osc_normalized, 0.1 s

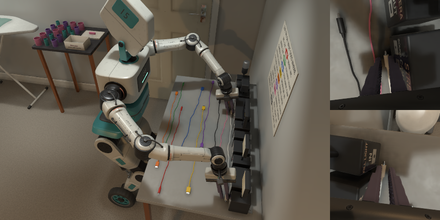R 643 -407 22, 25 -10 -96, -97 -2 -25, 15. L 628 194 22, 26 11 -96, 96 2 26, 16. Base. Camera 553 -1094 1159, -19 71 -68, 97 25 -2

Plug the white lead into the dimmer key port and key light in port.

[-0.004, 0.002, -0.004, 0.000, 0.000, 0.000, 0.76, -0.001, 0.000, -0.005, 0.001, 0.005, 0.000, 0.76, 0.000, 0.000, 0.000]
